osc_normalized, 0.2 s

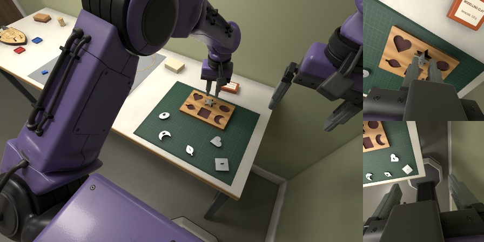R 420 -57 279, 0 0 -100, 0 -100 0, 94. L 578 173 71, 0 0 -100, 32 -95 0, 21. Camera 113 36 564, 49 28 -82, 50 -87 0

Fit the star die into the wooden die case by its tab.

[0.000, 0.000, 0.000, 0.000, 0.000, 0.000, -1.00, -0.025, 0.004, -0.037, 0.000, -0.001, 0.034, 0.15]
